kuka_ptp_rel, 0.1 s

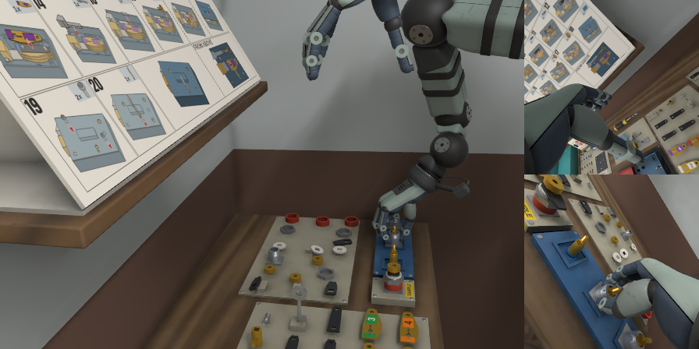R joints 105 19 -37 120 -65 38 -55, 380 -353 832, 3 2 -100, 99 10 4, 13, tips 12 27 104, 20 54 105, 5 53 104, -8 36 47. L joints 164 1 45 99 42 -30 6, 486 22 1234, 0 0 -100, -100 0 0, 81, tips 13 10 103, 18 -89 104, 3 -89 105, -11 -90 102. Torso joints 776. Base. Camera 536 585 1320, 10 -93 -34, -99 -9 -6

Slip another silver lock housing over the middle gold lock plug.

R: PTP_REL {A1 -0.45, A2 0.17, A3 0.28, A4 -0.43, A5 0.11, A6 0.15, A7 0.08}
R: GRIP(0.5)
L: PTP_REL {A1 -0.02, A2 -0.02, A3 -0.01, A4 -0.05, A5 0.00, A6 -0.02, A7 -0.02}
